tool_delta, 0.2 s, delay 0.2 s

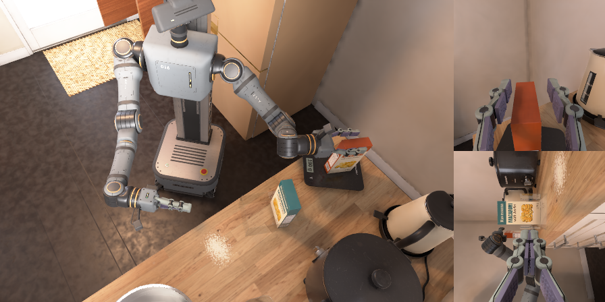R -72 921 350, 99 6 -15, -6 100 1, 0. L 464 777 529, 99 2 12, 12 2 -99, 53. Camera 988, 5 85 52, 100 -6 0

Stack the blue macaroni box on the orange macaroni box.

R500500500500500500500 L507530450465491510501
